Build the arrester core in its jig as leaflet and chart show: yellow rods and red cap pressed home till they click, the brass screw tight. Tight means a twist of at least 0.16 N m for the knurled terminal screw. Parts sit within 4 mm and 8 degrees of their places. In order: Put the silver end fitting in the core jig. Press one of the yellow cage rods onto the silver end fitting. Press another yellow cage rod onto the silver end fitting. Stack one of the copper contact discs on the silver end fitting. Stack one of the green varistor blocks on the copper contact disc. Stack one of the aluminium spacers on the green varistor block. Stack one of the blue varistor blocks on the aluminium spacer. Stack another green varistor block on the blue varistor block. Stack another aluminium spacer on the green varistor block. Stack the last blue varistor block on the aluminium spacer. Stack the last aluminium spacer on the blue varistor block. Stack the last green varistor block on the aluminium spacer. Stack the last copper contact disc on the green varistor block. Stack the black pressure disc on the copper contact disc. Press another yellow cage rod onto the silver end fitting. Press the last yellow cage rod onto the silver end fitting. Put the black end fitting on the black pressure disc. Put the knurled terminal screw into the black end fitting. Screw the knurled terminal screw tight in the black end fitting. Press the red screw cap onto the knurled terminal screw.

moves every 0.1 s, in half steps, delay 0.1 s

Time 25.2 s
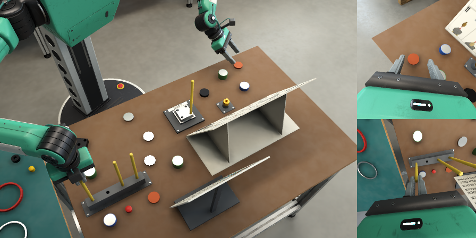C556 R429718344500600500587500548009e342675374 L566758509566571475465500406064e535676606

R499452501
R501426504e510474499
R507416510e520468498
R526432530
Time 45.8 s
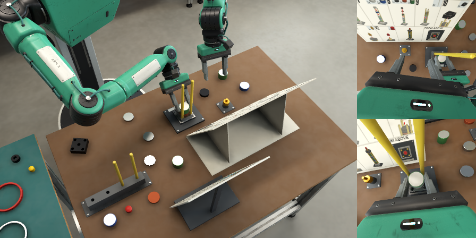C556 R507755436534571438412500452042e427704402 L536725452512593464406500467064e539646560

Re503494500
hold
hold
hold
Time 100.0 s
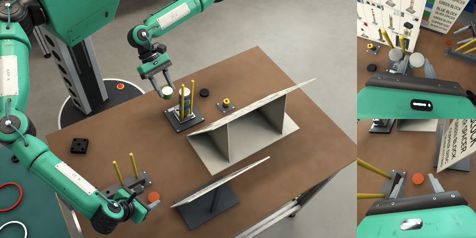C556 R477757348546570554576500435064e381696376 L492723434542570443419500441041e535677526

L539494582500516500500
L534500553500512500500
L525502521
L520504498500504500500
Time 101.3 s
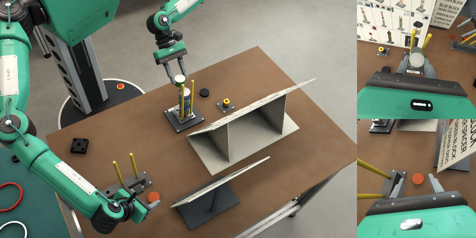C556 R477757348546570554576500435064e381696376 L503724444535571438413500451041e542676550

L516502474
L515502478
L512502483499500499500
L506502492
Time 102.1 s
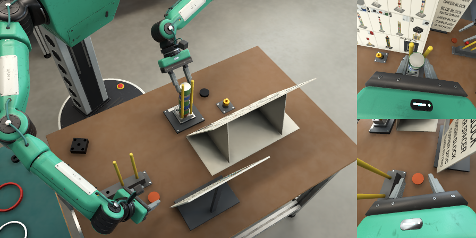C556 R477757348546570554576500435064e381696376 L507726437536571439413500450041e541677546

L500502503
hold
hold
hold
R503514509
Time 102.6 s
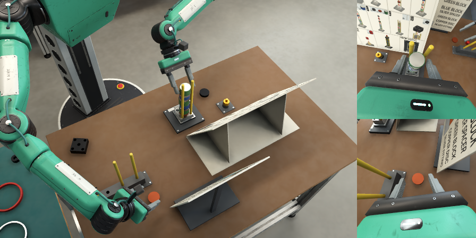C556 R477757348546570554576500435064e381696376 L507727437536571439413500450056e541678546

R507532513
R510542513
R510536510
R508532514
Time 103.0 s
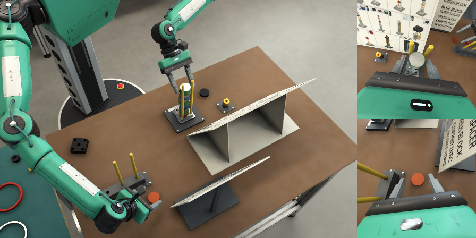C556 R478763349546570554576500435064e384699377 L507727437536571439413500450056e541678546

R507524513
R503512509
hold
R500504506500498500500
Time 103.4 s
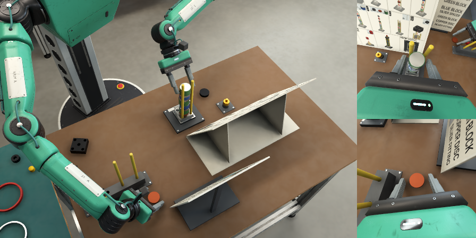C556 R480768351547570554576500435064e386702378 L507727437536571439413500450056e541678546

hold
hold
R500500506
R500498506499500501460
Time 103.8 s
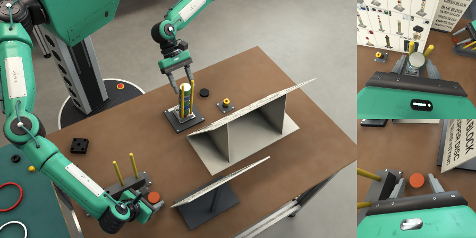C556 R480768351546570554576499435064e386702379 L507727437536571439413500450056e541678546

R500496506499500501460
R500496506500500500464
hold
hold
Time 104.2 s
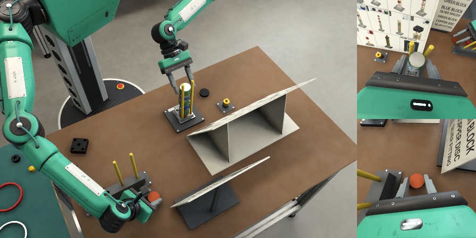C556 R480768351546571554576500435041e386702378 L507727437536571439413500450056e541678546

R499498501
hold
hold
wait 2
R500474503 L490490518
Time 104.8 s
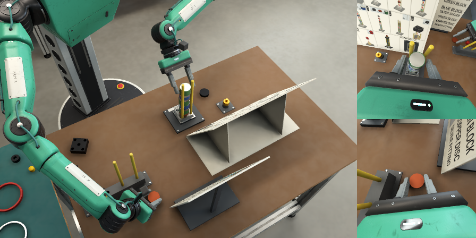C556 R480768351546570554576500435041e386702378 L507727437536571439413500450056e541678546

R500446503500502500500 L481484535500500500504
R506408500500510500500 L479482553
R511384498500518500500 L485492566500500500503
R520368495500528500500 L511520567
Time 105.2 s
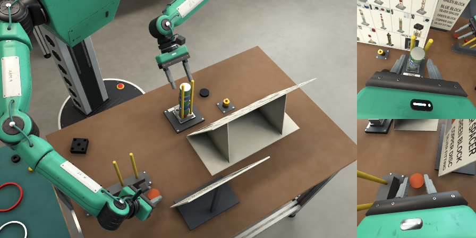C556 R481759351548570553574500433041e381697376 L505724443536571439413500450060e542677550

R524362494500536500500e459432483 L538550561
R527362494500538500500e466432488 L556570560
R527362494500538500500e478430491 L563578564500500500504
R527364494500538500500 L563578564
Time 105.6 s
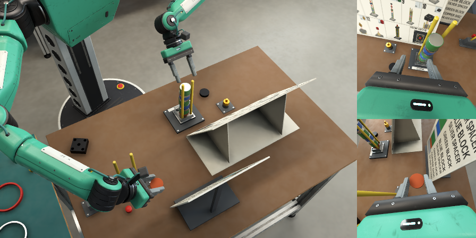C556 R485731349558571540557500418041e372683372 L511733455535571439413500450059e543681566

R527364499499540499500 L559576560
R529372525500544497500 L548564551500502500500
R530394555501548499500 L534552539e490508545
R528430589500548500500 L520540525e494508522
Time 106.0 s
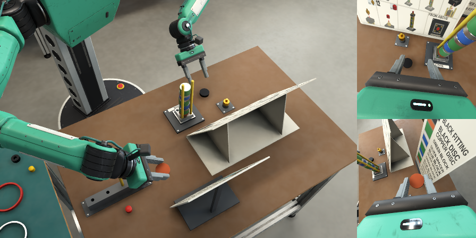C556 R491704350568571521530499405041e367669372 L523749467535571439413500451063e541688584

R526464613500544500500 L511530512500500500504
R524490628501542499500 L504526507
R522496631503540500500 L501522504500500500497
R520498632501538501500 L499514501
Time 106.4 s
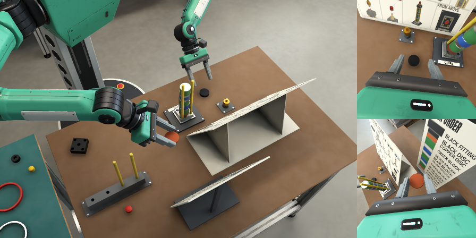C556 R498694371571570498498499400041e366654374 L527756470535571438413500451067e540689587

R519498631501540501500
R519498628501540501500
R519498628500540500500e605458538 L499498501
R519498628500540500500e617458549
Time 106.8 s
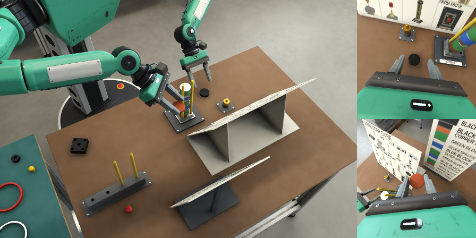C556 R503694398567571479470500404041e379643378 L527758471535571438413500451064e540691587

R519498631500540500500e627460562
R520498629500540500500e632466576
R516500628500540500500e630468592
R506512623500542500500
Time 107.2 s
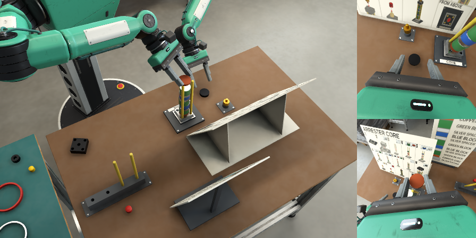C556 R508694425559571461445500417041e405634391 L527758471535571438413500451064e540690587

R494528610500544500500
R471560577500542500500
R452580537500538497500
R450578508501528499500
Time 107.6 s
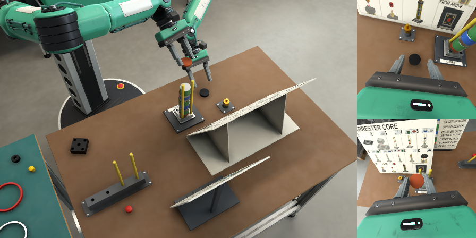C556 R508701448544571445422500437041e428633409 L527758471535571438413500451064e540690587

R466558496500518500500e524528511
R486534488500510500500
R499518484500506500500
R506510480
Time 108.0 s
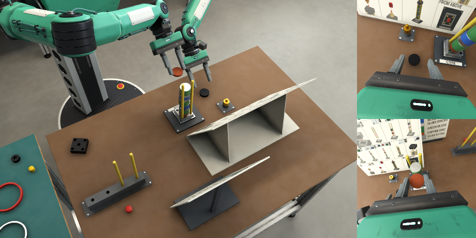C556 R501714448536570439414500450041e433639411 L527758470535571438413500451064e540690587

R506506480
R505500487
hold
hold
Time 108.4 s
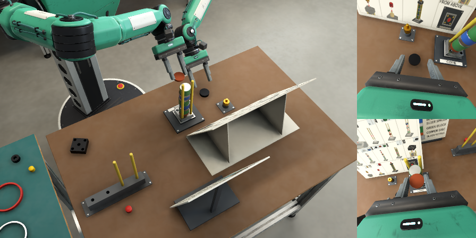C556 R503716444535571438413500451041e433641410 L527758471535571438413500451064e540690587

hold
hold
R496498498
R494500497 L496498496
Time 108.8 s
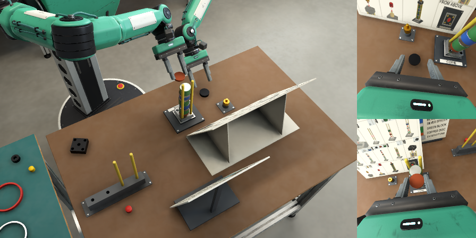C556 R503716444535571438413500451041e433640410 L527758471535571438413500451064e540690587

hold
hold
hold
R503498492
R509500480500502500500
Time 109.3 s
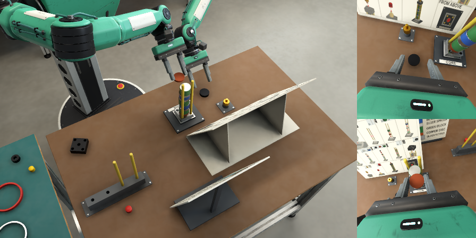C556 R502716444535571439413500451041e433641410 L527758470535571438413500451064e540691586

R515502472
R518504472
R515506475
R510506482
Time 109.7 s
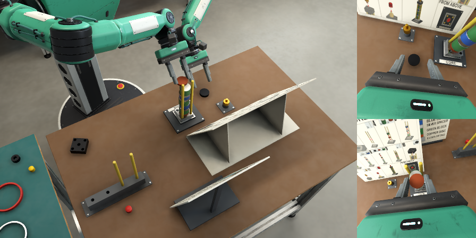C556 R506717439534571438412500452041e432642408 L527758470535571438413500451064e540691586

R505504487
R500502494
R499504499
R497506500500500500516
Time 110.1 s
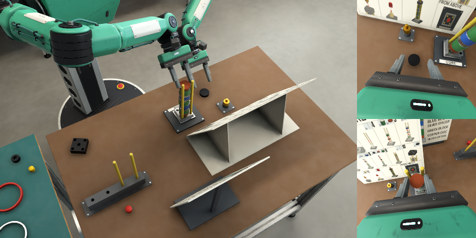C556 R508719436534571438412500452041e432643407 L527758470535571438413500451064e540691586

R497504500
hold
hold
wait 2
L503516497
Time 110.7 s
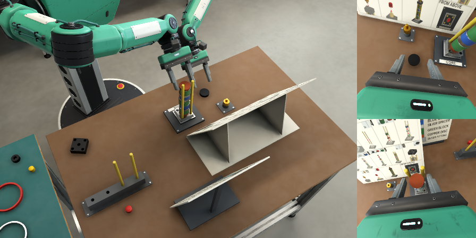C556 R508720436534571438412500452057e432644407 L527758470535571438413500451064e540691586

L509532495500498497500
L509540492
L507534490
L506530492
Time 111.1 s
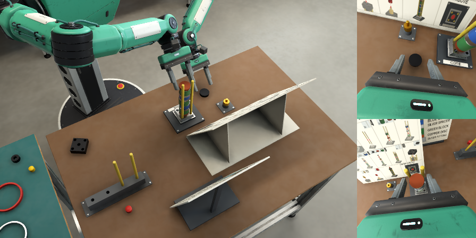C556 R508720436534571438412500452057e432644407 L528764469536570439413501450064e540694585

L503524492
L500516494
hold
hold
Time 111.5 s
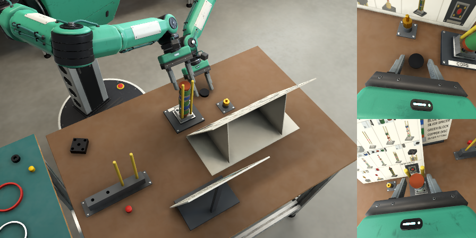C556 R508720436534571438412500452057e432644407 L529769467536570439413501450064e540697583

R497500500 L500500500500500500460
L500500500500500500460
L500500500501500499469
hold
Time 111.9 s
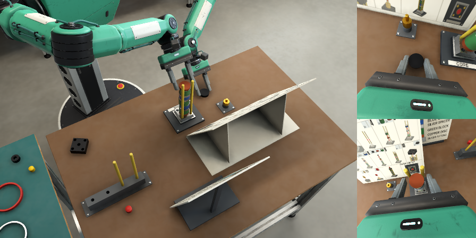C556 R508720436534571438412500452057e432644407 L529769467535570438413500450041e540697583

hold
hold
R487488518
R475478532500498500497e501484510 L500496500
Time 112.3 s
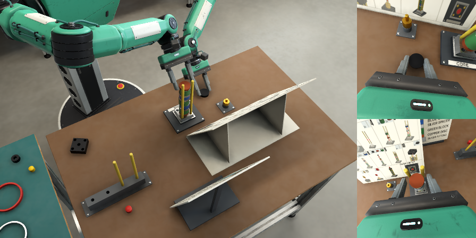C556 R508720436534571438412500452057e432644407 L529769467535570438413501451041e540697583

R464470531503486503507e483472497 L500476500
R457470510505474509494 L494450497
R456474468509456516500 L479418487500500500500
R458482429512442522489 L461396476
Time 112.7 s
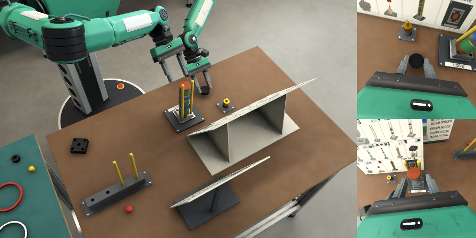C556 R501714441539574445420498440048e428639406 L529763467536571439413501450041e540694583

R458486405515432524500 L444390464
R455488402516428526494e340510406 L435394460
R456486407516428523500e352504433 L432400460500498500500
R459484412515432522500 L436404464
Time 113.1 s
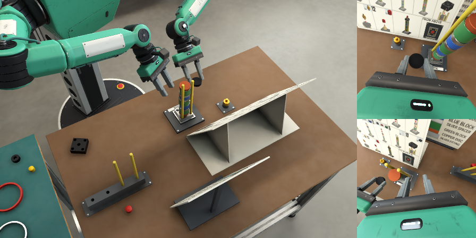C556 R492712422545586474458495409035e399639386 L518741460535571439413501450041e542686576

R459484412509434521500 L440410466e504452425
R456486407504432524500 L442412464
R452486400496428525497 L446418463
R448484395489424527507 L460436469
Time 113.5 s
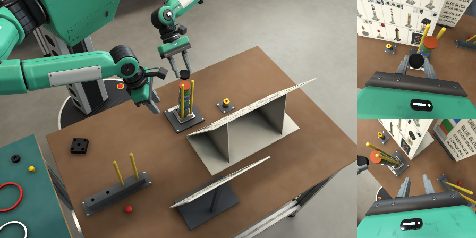C556 R483709403536593500506497400032e376643378 L505723453536571439414501450041e543676560

R447482391485422528500 L475456474
R447482388484420529500 L494478479
R449482391484422526500e508502500 L503494480
R455484400485430525500e511496503 L510502482
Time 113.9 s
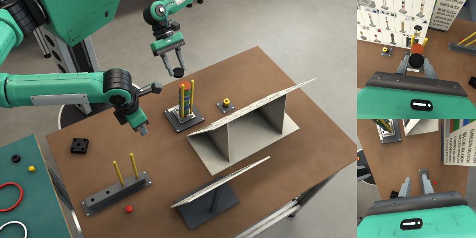C556 R471706379515599505559495419032e370648376 L501715447536571440414501450041e542671551

R461490415487442521500e514496503 L508504485
R473500443490460515500
R484512468493476510500
R492522488
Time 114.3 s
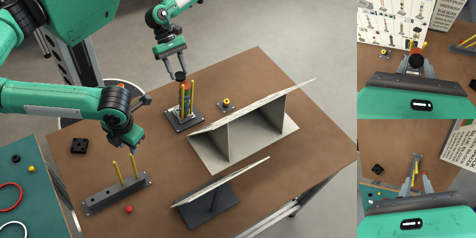C556 R464705364501600502584500445032e371647376 L502716444536571439414501450041e542671549

R497522497496496501500
L500498503
hold
hold
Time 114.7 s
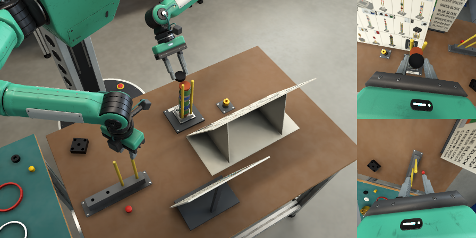C556 R463709362500600500586500448032e371649375 L503716444536571439414501450041e542671549

hold
hold
R500498503
R501498504 L500498506
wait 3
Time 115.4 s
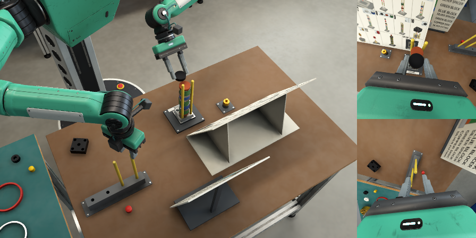C556 R464709363500600500586500448032e372649375 L503716444536571439414501450041e542671550

L504498493
L510500485
L513502479
L515502478497502500500
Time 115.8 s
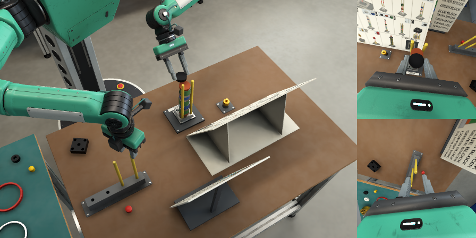C556 R464709363500600500586500448032e372649375 L504716443536571439414501450041e542672549

L512502481
L509502486
L504500493500500500500
L503500497
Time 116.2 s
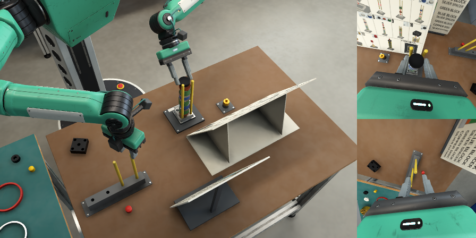C556 R464709363500600500586500448032e372649375 L506717438535570438413500450041e542673547

L500504500
L499508501500500500515
hold
hold
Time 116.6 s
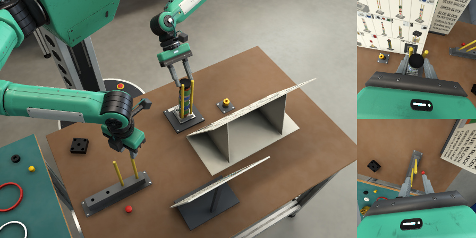C556 R464709363500600500586500448032e372649375 L507719437535571439413500450051e542673547

hold
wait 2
R501512510
R504524516
R504530513501500501500 L500500503
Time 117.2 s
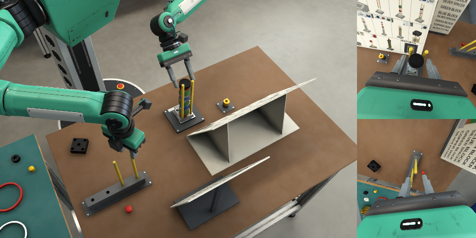C556 R464710363500600500586500448032e372649375 L507719438535571439413500450056e542673547

R503528509
R500528506
R498526504
R499514501
